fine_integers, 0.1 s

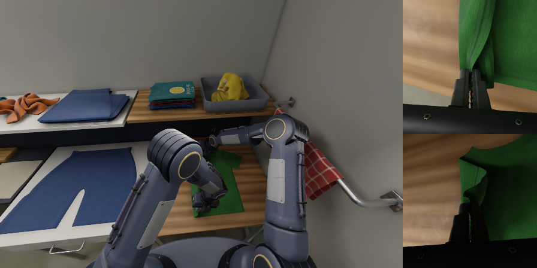R 609 -49 875, 37 35 -86, 0 -93 -38, 3. L 312 -15 813, 0 33 -95, 0 -95 -33, 2. Base. Head -5 43. Camera 56 -8 1552, 72 -6 -69, -8 -100 0
60942,-4875,87460,-27081,1040,-5262,266,31208,-1522,81289,-28106,-2,6,249,0,0,0,-816,7582

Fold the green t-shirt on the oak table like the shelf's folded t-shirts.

61025,-7561,86667,-26654,1150,-5147,41,31246,-2446,81086,-27710,-13,-14,67,1,-1,-3,-798,7585
